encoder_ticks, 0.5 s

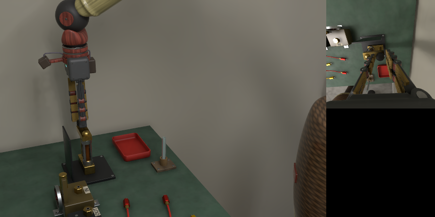R joints -2 47 18 58 0 57 150, 787 26 156, -1 0 -100, 53 -85 -1, 34. Torso joints 309. Camera 369 988 654, 18 -89 -42, -98 -20 1
2027,2583,2251,2712,2051,2696,3753,34,309

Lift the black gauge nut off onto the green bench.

2026,2582,2252,2713,2047,2695,3840,17,309
